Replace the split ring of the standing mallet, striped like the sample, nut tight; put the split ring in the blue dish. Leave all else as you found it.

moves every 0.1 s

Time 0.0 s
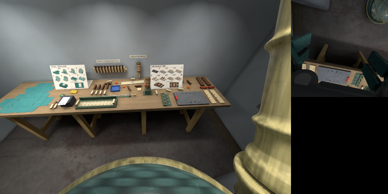C544 R657595326500600501400500501112e557470307

R499500499
B503500500
B511500503
B522500508
B534500513
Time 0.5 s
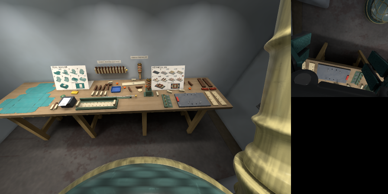C544 R657595326500600501400500501112e557470306

B544501518
B551501522
R498501501 B555501522
R499500499 B557501522
B557501522
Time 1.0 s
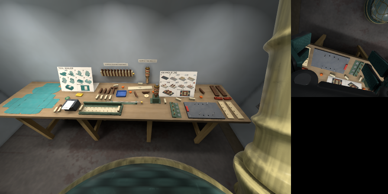C544 R657595326500600500400500501112e558470304

B554501521
B548501519
B539501515
B528501510
R499501505 B518500506
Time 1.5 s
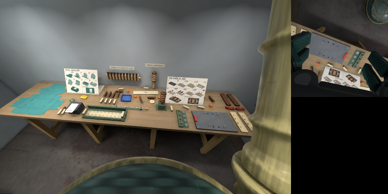C544 R657595330501600500400501501112e557471313

hold
hold
hold
R498497495
hold
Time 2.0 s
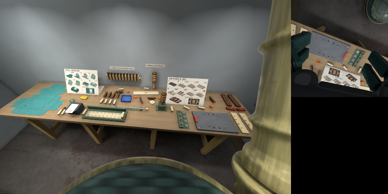C544 R657595330501600501400501501112e557471316

hold
hold
hold
hold
hold
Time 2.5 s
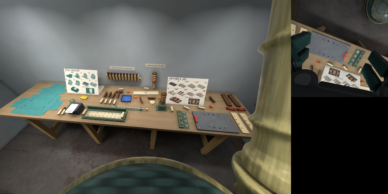C544 R657595330500600501400500501112e557471315

hold
R500504500e500504500
R500509499e500509500
R499514499e500515500
R499518500e500519500
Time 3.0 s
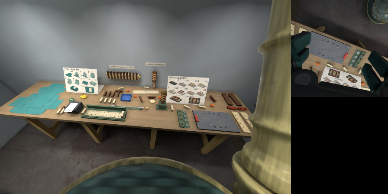C544 R657595330500600501400500501112e557470315

R500523501e501521501
R500526500e503522501
R500523499e502521500
R500520499e500520500
R499519500e500520500
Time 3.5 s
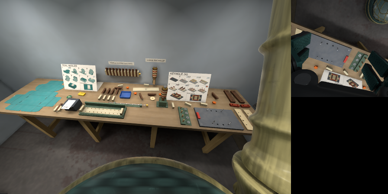C544 R657597330501600501400500501112e558471315

R499520500e500520500
R500519500e500520500
R500520500e500520500
R499519500e499520500
R499519500e500520500
